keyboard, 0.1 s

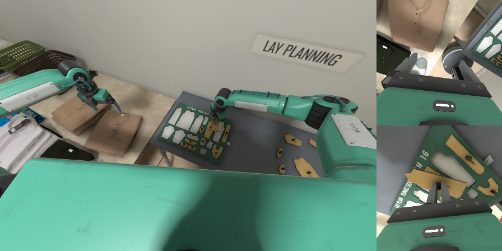R 175 672 445, 0 100 1, 38 1 -93, 11. L -406 497 391, 0 100 0, 100 0 -7, 110. Base. Camera 747, 0 86 52, 100 0 0

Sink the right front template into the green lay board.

R> a23 f2 w2 e4 x11
